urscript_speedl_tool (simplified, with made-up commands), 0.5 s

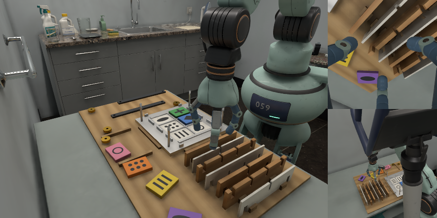R 123 304 449, 1 100 0, 75 0 -66, 76, tips 0 -46 146, 40 23 147, -40 23 147. Base. Camera 446, 0 46 89, 100 1 0

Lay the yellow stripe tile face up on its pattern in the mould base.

speedl(in_tool([-0.127, -0.068, 0.064, 0.00, 0.00, 1.65]), a=5)
rq_move(118)
set_thumb([0.000, 0.000, 0.000])
set_index([0.000, 0.000, 0.000])
set_middle([0.000, 0.000, 0.000])
set_base([0.000, 0.000, 0.000])
